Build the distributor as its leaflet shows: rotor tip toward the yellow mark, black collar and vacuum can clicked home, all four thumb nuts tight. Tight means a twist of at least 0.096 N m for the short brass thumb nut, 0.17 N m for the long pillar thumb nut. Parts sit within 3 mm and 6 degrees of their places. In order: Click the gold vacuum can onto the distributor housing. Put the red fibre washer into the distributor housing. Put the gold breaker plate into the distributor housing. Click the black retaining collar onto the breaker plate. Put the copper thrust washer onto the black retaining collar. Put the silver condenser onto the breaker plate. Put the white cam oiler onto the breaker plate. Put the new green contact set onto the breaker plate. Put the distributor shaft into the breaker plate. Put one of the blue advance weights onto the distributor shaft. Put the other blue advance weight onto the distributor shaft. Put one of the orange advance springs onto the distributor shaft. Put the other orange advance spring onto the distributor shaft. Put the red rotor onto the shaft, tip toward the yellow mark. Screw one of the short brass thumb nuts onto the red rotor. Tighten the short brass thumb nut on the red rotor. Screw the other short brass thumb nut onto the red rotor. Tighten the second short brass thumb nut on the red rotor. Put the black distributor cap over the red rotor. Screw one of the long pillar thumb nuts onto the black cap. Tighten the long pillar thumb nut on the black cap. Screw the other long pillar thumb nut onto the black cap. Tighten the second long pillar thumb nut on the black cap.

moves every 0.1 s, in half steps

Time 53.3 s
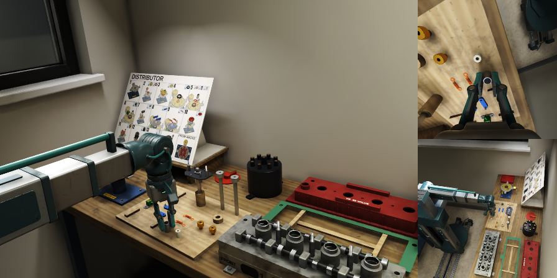C520 R460636466500600500411500454017e444578446

hold
hold
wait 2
R497490505500498500500
R490476516
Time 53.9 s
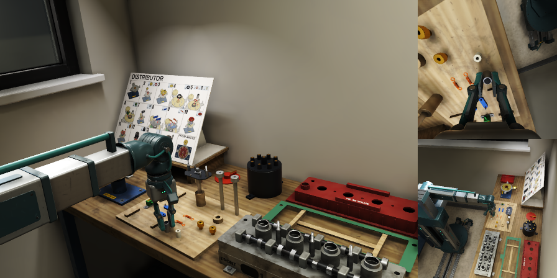C520 R460636466500600500412500453017e444578446

R476458542500492500500
R460446567500488500500
R445436591500484500500
R435432608500482500500
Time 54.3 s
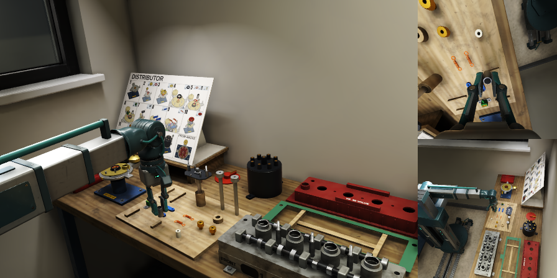C520 R454627476501600500415500448017e440572454

R429432616501480502500
R427434620501480502500
R426436621501480502500
R425438624500480500500
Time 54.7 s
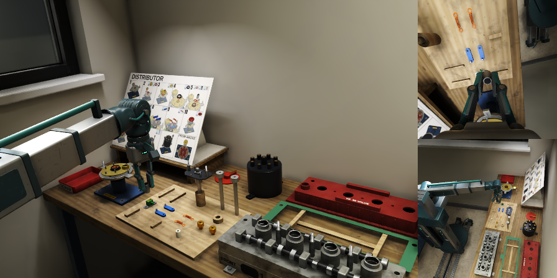C520 R443617495500600500421500439017e432563471

R424444625500480500500
R422448627500478500500
R422454627500478500500
R422462627501478502500
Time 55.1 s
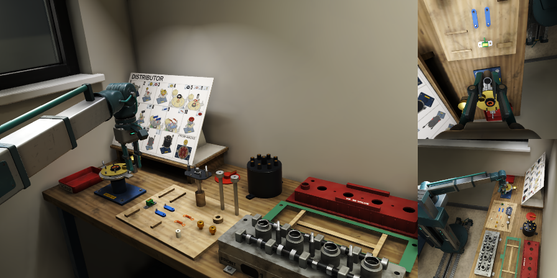C520 R431609515501600500428500430017e422556489

R425476624501480502500
R430494615501480502500
R448514586
R465526554500490500500
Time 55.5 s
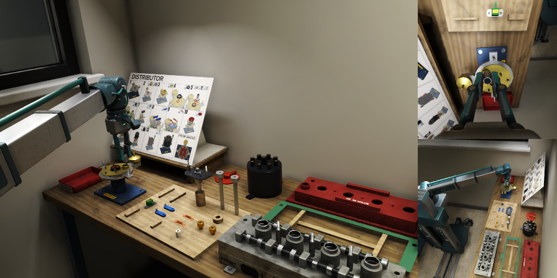C520 R421608531500600500435500424017e414554506

R483524526
hold
hold
hold
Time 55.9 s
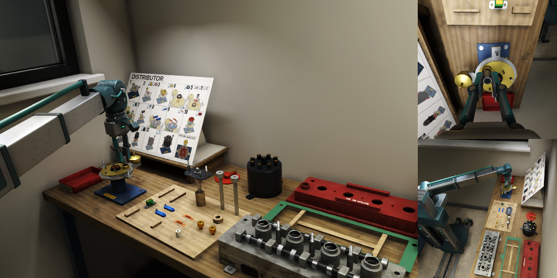C520 R419611533500600500437500423017e412556509

hold
R501504502
R501506502
R501508502
R500508500
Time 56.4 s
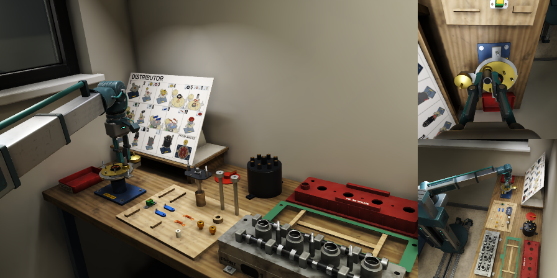C520 R419611534500600500437500423017e412557510

R500510500
R500512500
R500514500
R500514500
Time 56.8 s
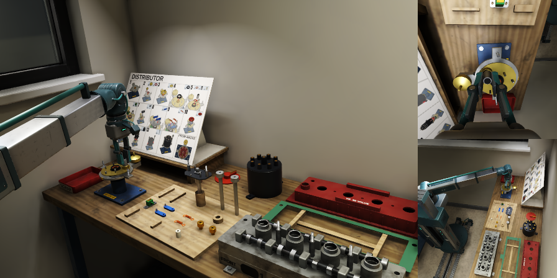C520 R419613534500600500437500423017e412558510

R500512500
R500510500
hold
R500504500
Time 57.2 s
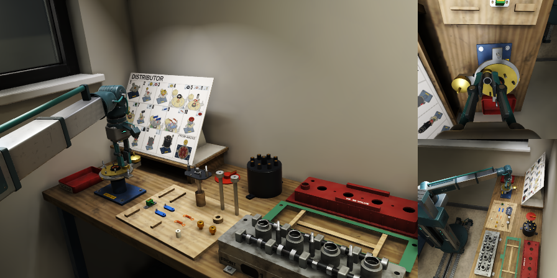C520 R419615534500600500437500423017e412560510

hold
hold
R500500500500500500510
R500500500500500500508
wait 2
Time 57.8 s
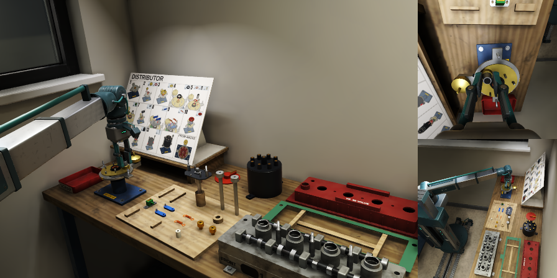C520 R419615534500600500437500423025e412560510

hold
hold
R500486500
R503472497
R513456481500504500500
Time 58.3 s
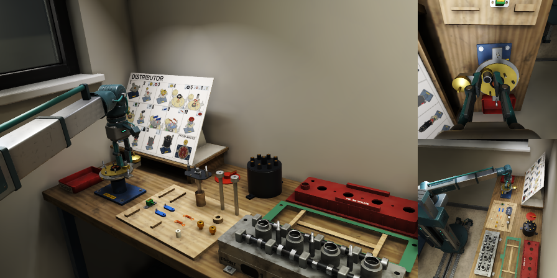C520 R419614534500600500437500423025e412559510

R527452458500506500500
R549470425500512500500
R566494399500516500500
R577516382500518500500
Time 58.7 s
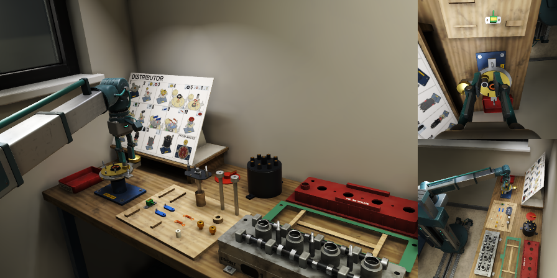C520 R425608525500600500433500426025e417554501

R582528375500520500503
R582534372500520500500
R582536372500520500500
R582538372500518500500
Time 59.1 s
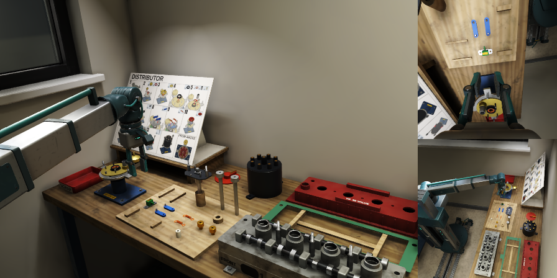C520 R438613505500600501425500434028e427558482

R582540372500518500500
R582542372499518498500
R582542375499520498500
R582544375499520498500
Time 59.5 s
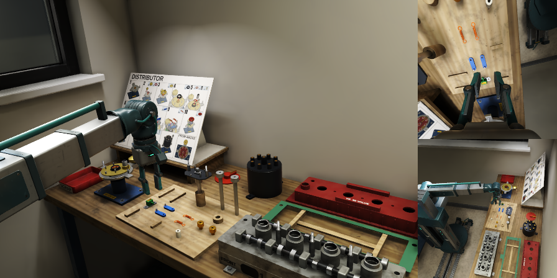C520 R451619485500600501419500441028e438564464

R580546376498520501500
R577546379498518501500
R572544388500516500500
R555540411499512498500
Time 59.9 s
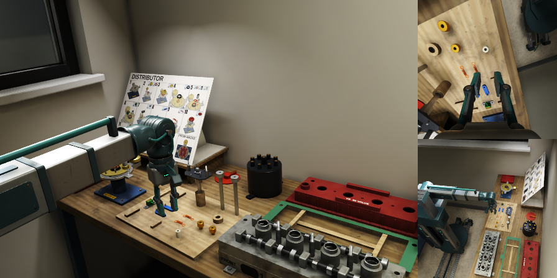C520 R463626466499600501413500450028e448570447

R541532437499510498500
R522520465
hold
hold
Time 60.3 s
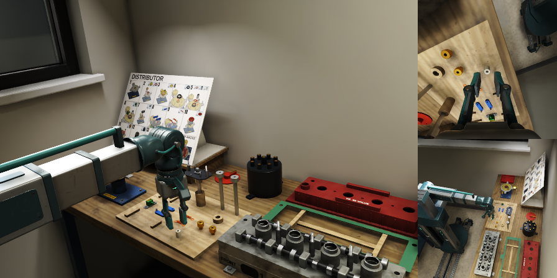C520 R468630458500600500411500454028e451573440

hold
hold
R500512500
R500524500
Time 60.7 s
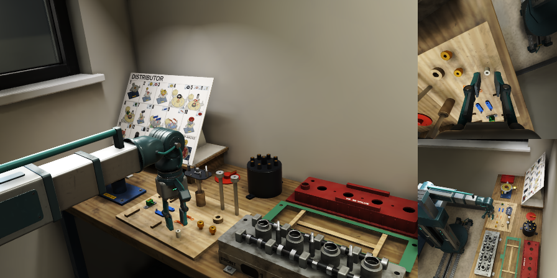C520 R468631458500600500411500454028e451574440

R500534500
R501536502
R501528502
hold
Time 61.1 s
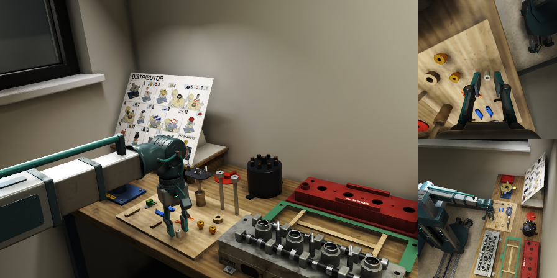C520 R469636458500600500411500454028e451578440

R500506500
hold
R500500500500500500479
hold
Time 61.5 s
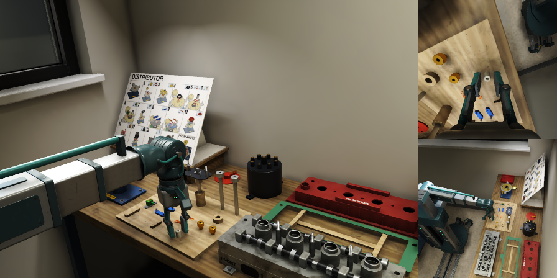C520 R469637458500600500411500454023e451579440

hold
hold
hold
hold
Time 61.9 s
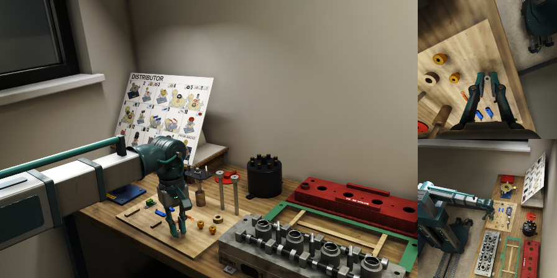C520 R469637458500600500411500454013e452579440

hold
hold
R497490503
R492480507500498500500
R479464524500496500500
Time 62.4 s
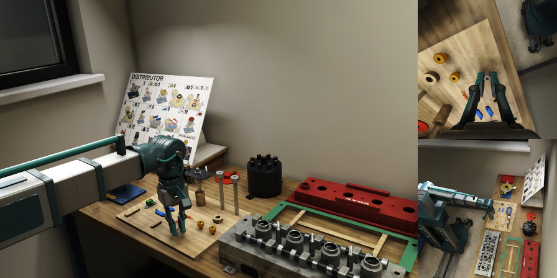C520 R468636459500600500411500454013e451578440

R462456544500492500500
R443448571500488500500
R426446592500484500500
R414446605500482500500
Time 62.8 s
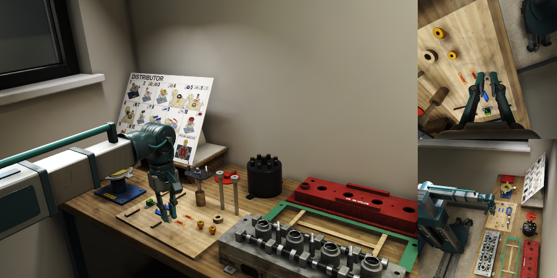C520 R461628468500600500414500449013e445572448

R406450612500482500500
R403454614501482502500
R405458616501480502500
R403460617501480502500
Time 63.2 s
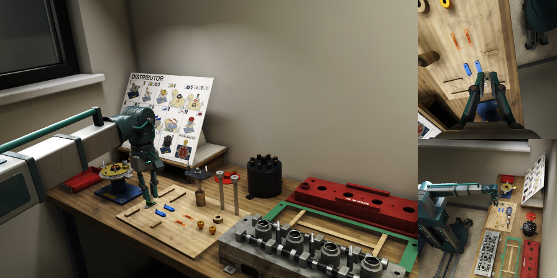C520 R446621485500600500420500440013e433565464

R403462617501480502500
R403464617500480500500
R403466617500480500500
R403468617500480500500
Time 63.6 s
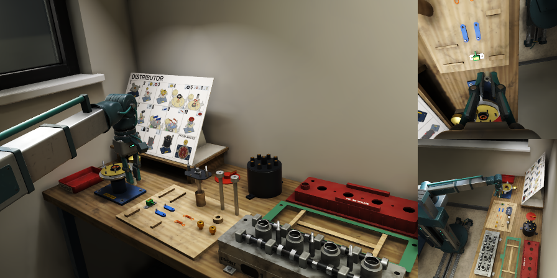C520 R431615503500600500427500432013e421560481

R403470614501480502500
R411476605501482502500
R422482593501484502500
R442492570
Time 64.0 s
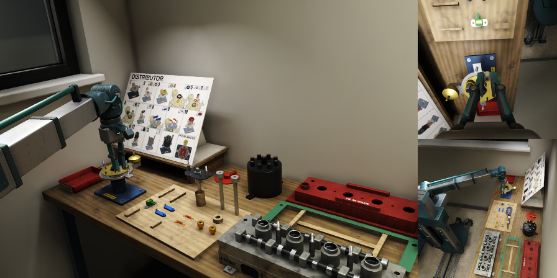C520 R417611520500600500434500425013e410556497

R460498548500492500500
R477502528
hold
hold
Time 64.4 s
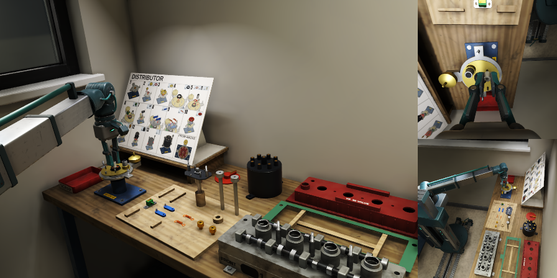C520 R412611527500600500436500423013e405556503

hold
hold
R500502500
R500504500
R500508500
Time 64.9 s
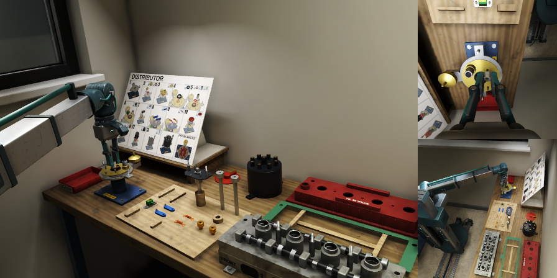C520 R412611527500600500436500423013e405556503

R500508500
R500510500
R500512500
R500516500
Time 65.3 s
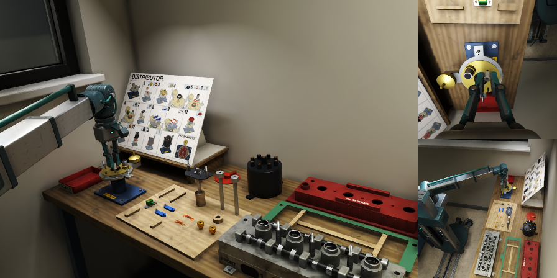C520 R412613527500600500436500423013e405558503

R500518500
R500518500
R500514500
hold
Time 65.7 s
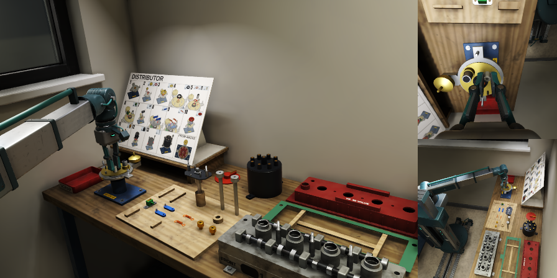C520 R412615527500600500436500423013e405560503

hold
R500502500
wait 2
R500500500500500500510
R500500500500500500508
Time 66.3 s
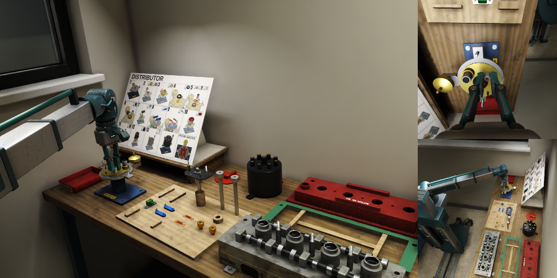C520 R412616527500600500436500423013e405561503

hold
hold
hold
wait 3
R502484499
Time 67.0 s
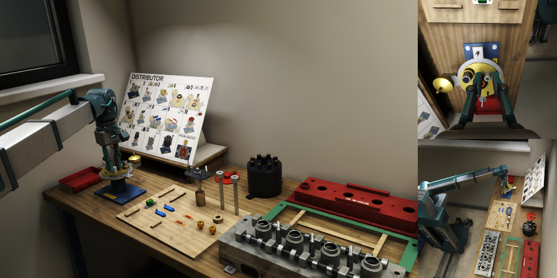C520 R412616527500600500436500423021e405561503

R506468495500500500503
R525448480500502500500
R549444462500502500510
R576474441500504500500
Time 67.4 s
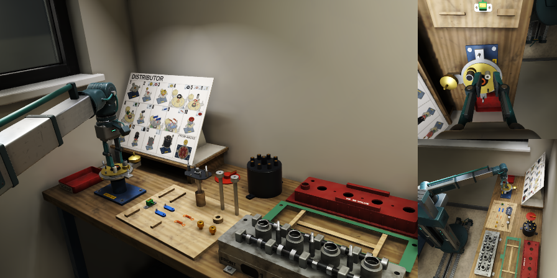C520 R415609524500600500436500423028e408555501

R594514428500504500506
R600554423500504500500
R598580424500504500500
R592592429500504500500
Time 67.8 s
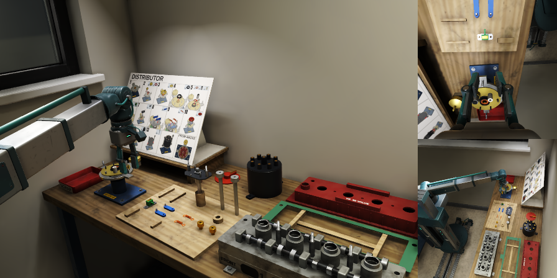C520 R430614513500600500434500424034e420559490

R582596436500504500500
R563582450
R542564466500502500500
R523540480
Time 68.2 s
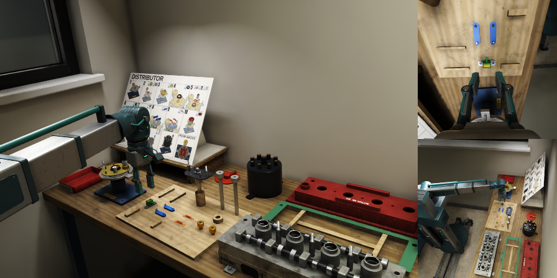C520 R441628505500600500433500426034e430571482

hold
hold
hold
hold
R500506500
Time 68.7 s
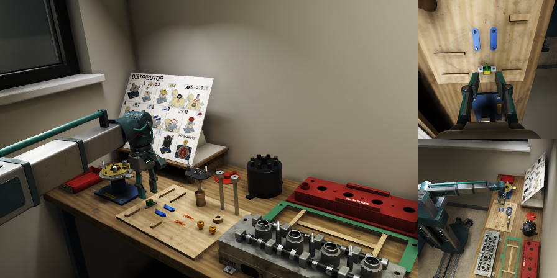C520 R442630503500600500433500426034e431573481

R501512502
R501524502
R501532502
R500532500
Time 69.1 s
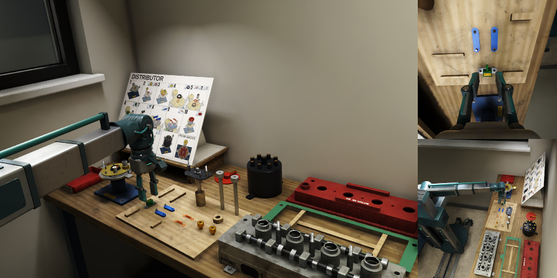C520 R442633504500600500433500426034e431576481

R500526500
hold
hold
hold
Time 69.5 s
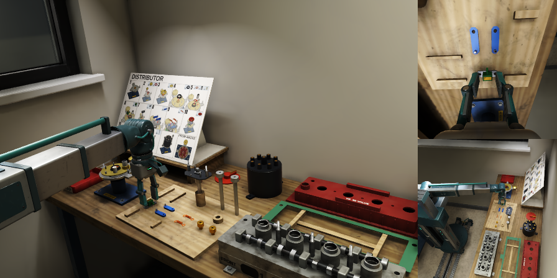C520 R442636504500600500433500426034e431578481

R500500500500500500476
hold
hold
hold
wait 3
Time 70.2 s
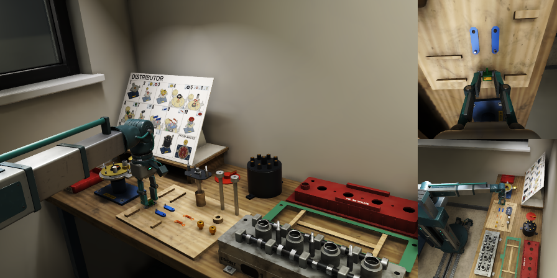C520 R442636504500600500433500426021e431578481

hold
hold
hold
hold
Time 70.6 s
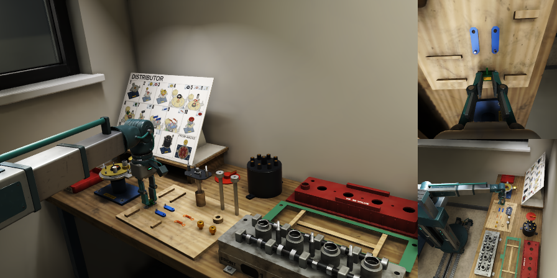C520 R442636504500600500433500426019e431578481

hold
R500490500
R498474501
R491446508
R482420516
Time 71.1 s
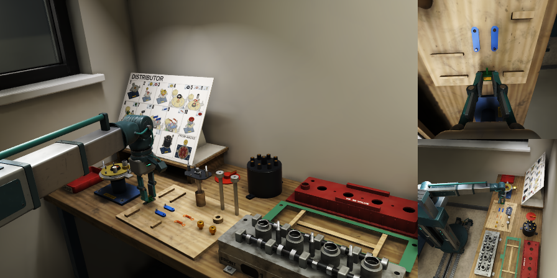C520 R442632504500600500433500426019e431576481

R464400535500498500500
R447390549
R428392566500496500500
R414402578500496500500
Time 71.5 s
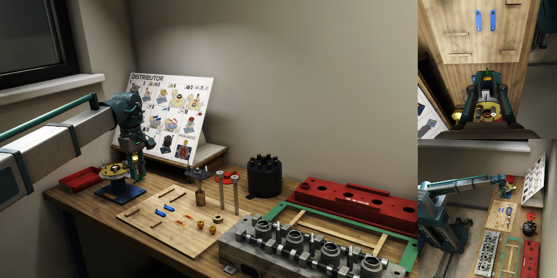C520 R433615512500600500434500425019e425562487

R405418586500496500500
R399432594500496500500
R393452599500496500500
R391470601501496502500
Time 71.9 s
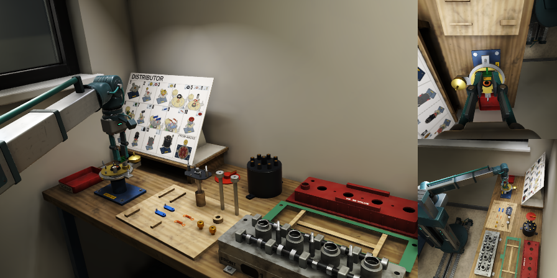C520 R418605526500600500436500423019e412552501

R399502591501496502500
R416526577501496502500
R443540553
R468540531
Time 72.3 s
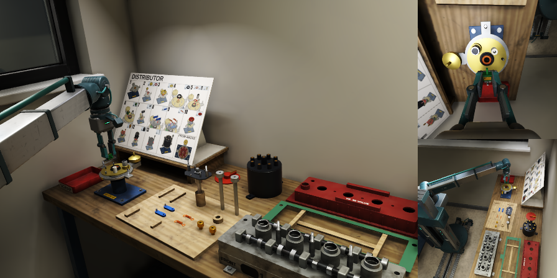C520 R405608538500600500437500422019e400553513

R485528513
hold
hold
hold
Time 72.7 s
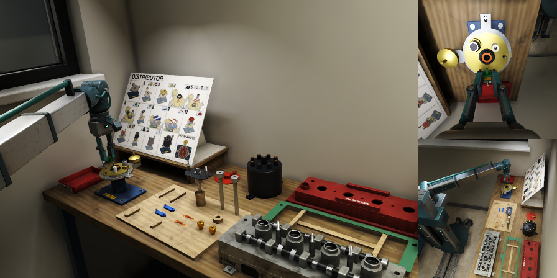C520 R404611539500600500437500422019e399556514

hold
R500502500
R500504500
R500508500
R500510500
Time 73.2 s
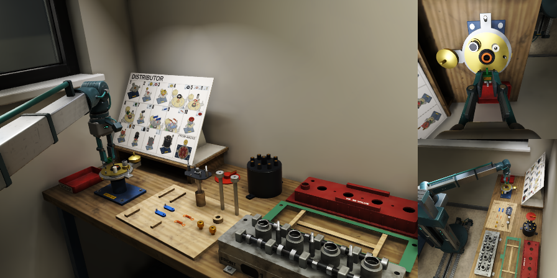C520 R404611539500600500437500422019e399557514

R500512500
R500512500
R500514500
R500514500
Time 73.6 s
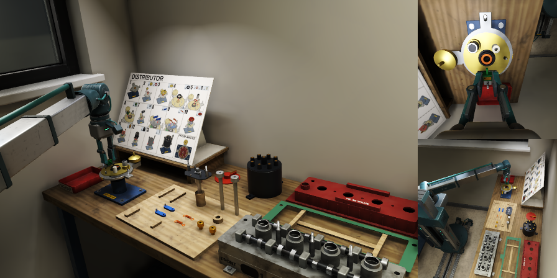C520 R404613539500600500437500422019e399558514

R500512500
R500510500
hold
hold
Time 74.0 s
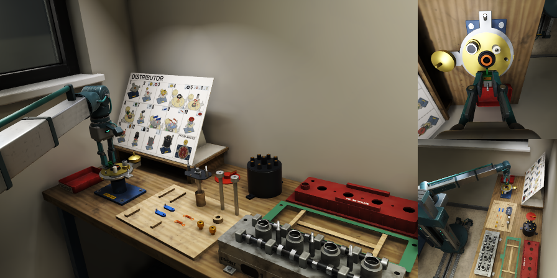C520 R404615539500600500437500422019e399560514

hold
hold
R500500500500500500510
R500500500500500500508
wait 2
